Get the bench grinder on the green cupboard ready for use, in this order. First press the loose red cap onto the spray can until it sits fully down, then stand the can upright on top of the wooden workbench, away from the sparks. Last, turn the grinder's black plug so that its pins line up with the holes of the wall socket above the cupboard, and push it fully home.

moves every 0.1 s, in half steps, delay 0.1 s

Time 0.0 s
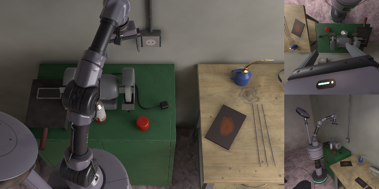C562 R471803463500600500402500478110e443763394

hold
R502506499
R503518497
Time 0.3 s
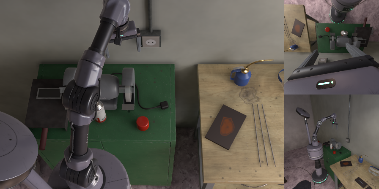C562 R471803463500600500402500478110e443763394

R507538490500502500500
R510560484500504500497
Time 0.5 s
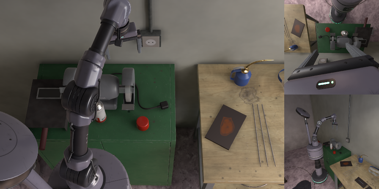C562 R471806462500600500402500478110e442763393

R516578477500504500500
R517592475500506500500
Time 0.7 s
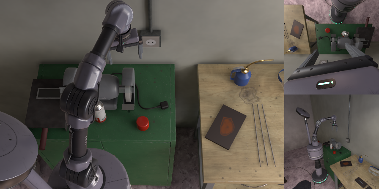C562 R473813460500600500402500480107e442761390

R519600474500506500500
R520600476502506499497
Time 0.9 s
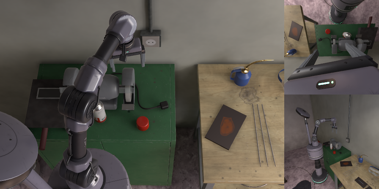C562 R475824458500600500402500482107e441760386

R520600476502506499500
R519600474
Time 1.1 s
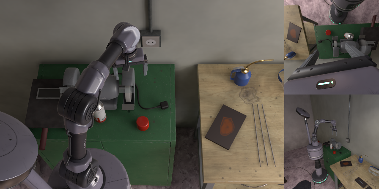C562 R477836455499600500401499484104e441759384

R519600474499504498500
R519600474499506498497
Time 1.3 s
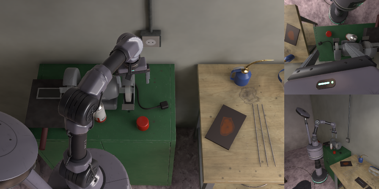C562 R479847452499600500401499486104e442759384

R518600476502506499500
R517602479502504499500
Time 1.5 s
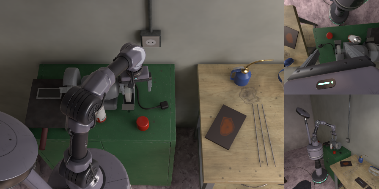C562 R481859449499600500401499488101e443760385

R516602482500504500500
R513604485
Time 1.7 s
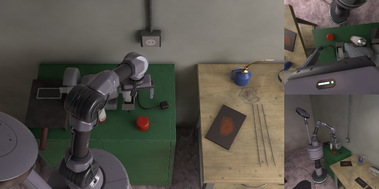C562 R483870447499600500401499490101e446761388

R510606489501502497500
R507606490501502497500
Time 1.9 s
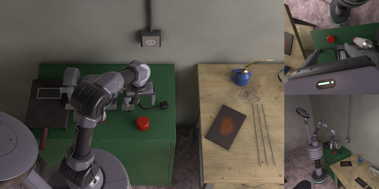C562 R484882445499600499400499491101e449764392

R504604494
R502606499
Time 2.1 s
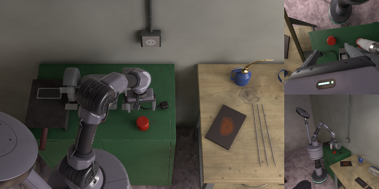C562 R484894444499600499400499492101e453767397

R501598502
R501588502
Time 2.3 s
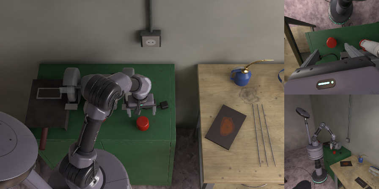C562 R484905444499600499400499492101e457772403

R501566502
R501540502
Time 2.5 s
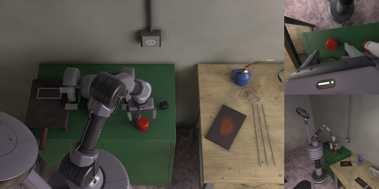C562 R484915444499600499400499492101e461777408

R501520502
R500510500
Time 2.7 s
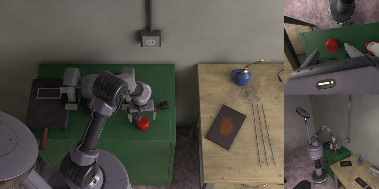C562 R484918444500600499400500492101e463780411

hold
hold
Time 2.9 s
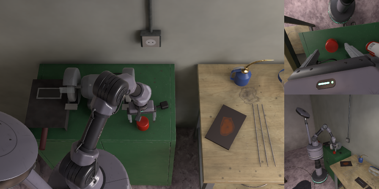C562 R485919444500600500400500492101e463781411

R500500500500500500497
R500506500
R500516500
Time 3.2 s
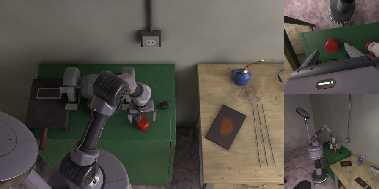C562 R485919444500600500400500492101e463781412

R501530502
R501544502500500500484
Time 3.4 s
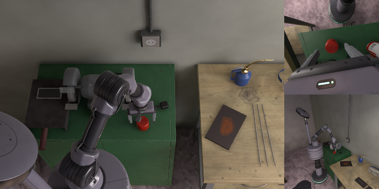C562 R485921444500600500400500492098e464782412

R498548501
R498546501502500499500
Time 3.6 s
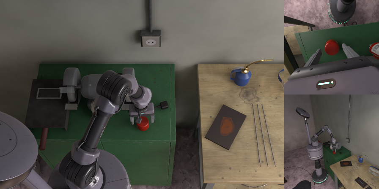C562 R485927444500600499400500492084e465786415

R498534501
R500520500
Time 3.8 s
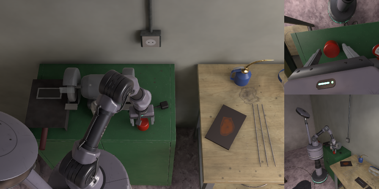C562 R484932444500600500400500492084e467789417

R500510500
R500502500500500500497
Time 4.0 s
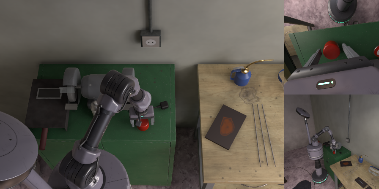C562 R484933444500600500400500492084e467791419

hold
R500500500500500500474
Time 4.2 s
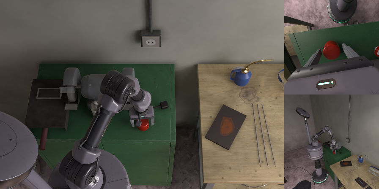C562 R484933444500600500400500492084e468792419

hold
hold
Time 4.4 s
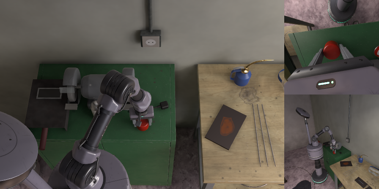C562 R484933444500600500400500492062e468792419

hold
hold
hold
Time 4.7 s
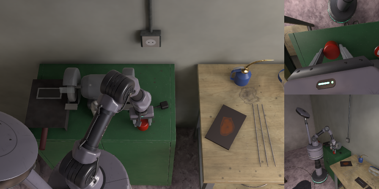C562 R484933444500600500400500492059e468792419

R500490500
R500476500
R500454500
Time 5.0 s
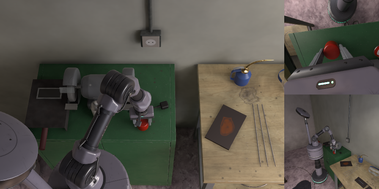C562 R484933444500600500400500492059e467791418

R500434500
R500416500
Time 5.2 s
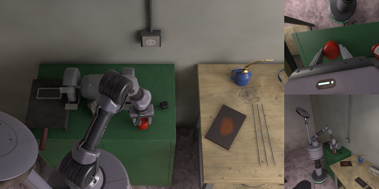C562 R484928444500600500400500492059e466787416

R500404500
R500398500
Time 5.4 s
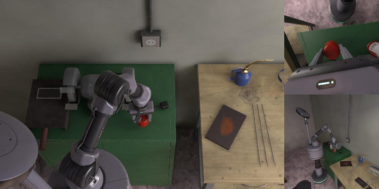C562 R484919445500600500400500492059e463781411

R500398500
R494400501
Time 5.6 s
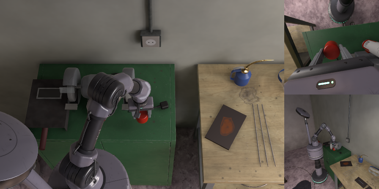C562 R484907444500600501400500492059e459774405

R482406504
R457426511
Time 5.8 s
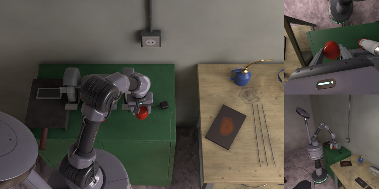C562 R484896444500600501400500492059e454769399

R430450516
R412478520
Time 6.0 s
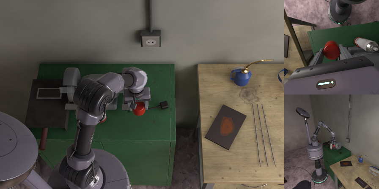C562 R480887445500600501400500492059e449765395

R403496522
R398504522
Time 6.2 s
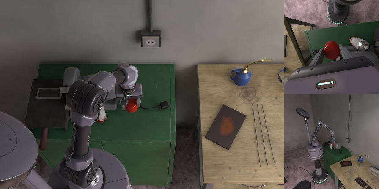C562 R470885447501600500400501492059e445763394

R397506520
R398506522
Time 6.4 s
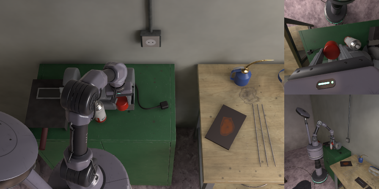C562 R459885450501600500400501492059e440763394

R400506521
R410506519
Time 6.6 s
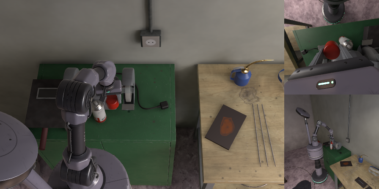C562 R448885452501600500400501492059e436763395

R424506517
R446504511
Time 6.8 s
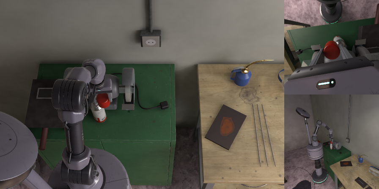C562 R438886454501600500400501492059e432763396

R468502508
R485502505
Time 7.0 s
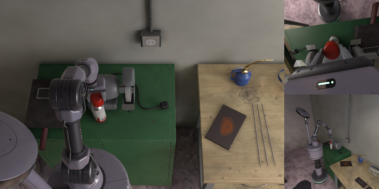C562 R432886455501600500400501492059e430764398

hold
R498500501
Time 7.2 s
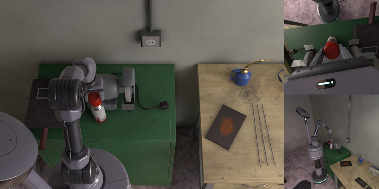C562 R431887456500600500400500492059e429764398

hold
hold
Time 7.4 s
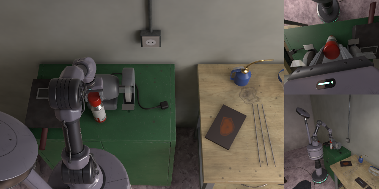C562 R430887456500600500400500492059e429764398

R500512500
R500524500
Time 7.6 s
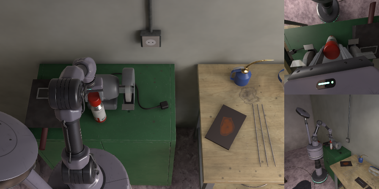C562 R430887456500600500400500492059e429764398

R500534500
R500538500
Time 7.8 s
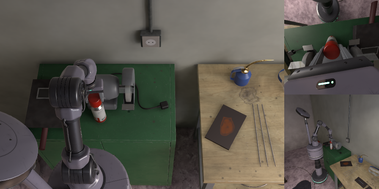C562 R430890456500600500400500492060e429765400

R500534500
R500528500502500499497
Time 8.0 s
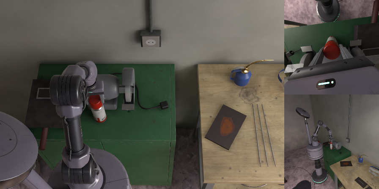C562 R430894456500600500400500492061e429766403

R499522498
R500516500500500500500
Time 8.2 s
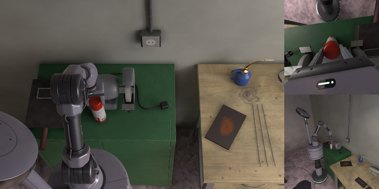C562 R430897456500600500400500492061e429768405

R500510500
hold
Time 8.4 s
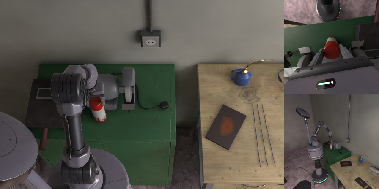C562 R430898456500600500400500492061e429768406

R500506500
R500506500500500500505
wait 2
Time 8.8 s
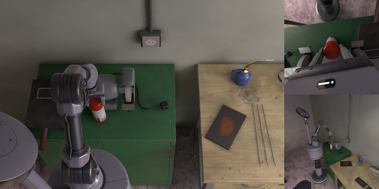C562 R430898456500600500400500492062e429768406

R500506500500500500516
hold
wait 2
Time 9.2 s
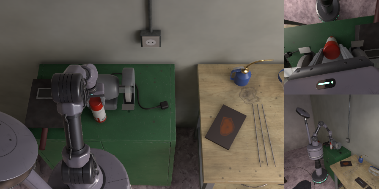C562 R430898456500600500400500492063e430768406

hold
hold
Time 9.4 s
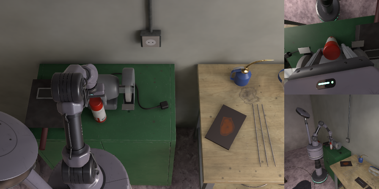C562 R430899456500600500400500492078e429769406

R500504500
R500514500
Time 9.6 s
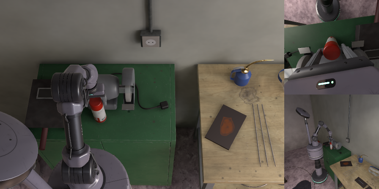C562 R430899456500600500400500492078e429769406

R500530500
R500548500
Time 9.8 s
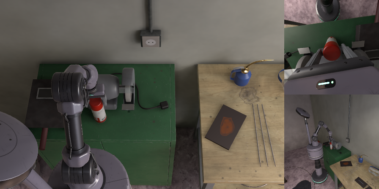C562 R430901456500600500400500492078e430769407

R501558502
R501558502
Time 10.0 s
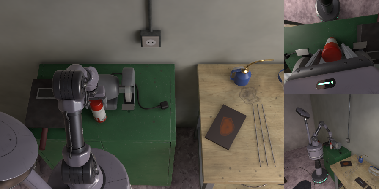C562 R430906456500600500400500492078e430772411

R500548500
R499536498
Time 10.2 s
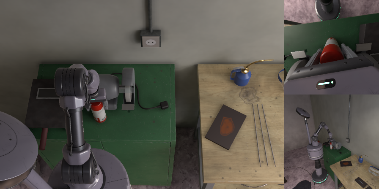C562 R430912456500600500400500492078e430776416

R499524498
R498518501
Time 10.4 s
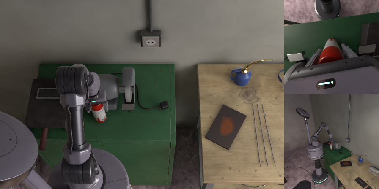C562 R430917456500600500400500492078e430778419

R498514501
R500506500
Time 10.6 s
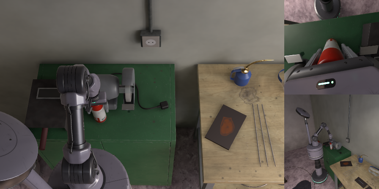C562 R430919456500600500400500492078e430779420

hold
hold
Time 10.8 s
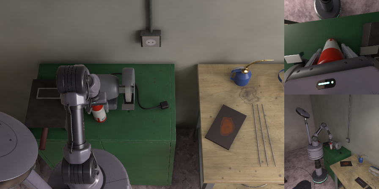C562 R430919456500600500400500492078e430779420

hold
R500512500
R500520500
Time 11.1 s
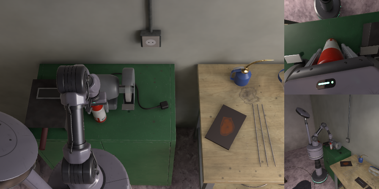C562 R430919456500600500400500492078e430779420

R500526500
R499532498
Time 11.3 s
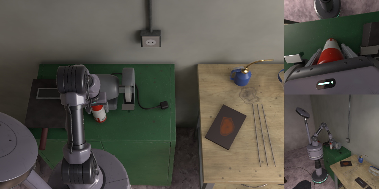C562 R430919456500600501400500492078e430780420

R499532498
hold
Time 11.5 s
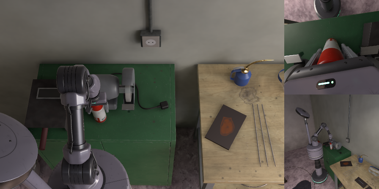C562 R430919456500600501400500492078e430780421

hold
R501520497
R501510497
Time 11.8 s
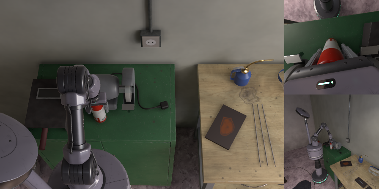C562 R430919456500600501400500492078e430780421

R499502498
R500494500498500501460
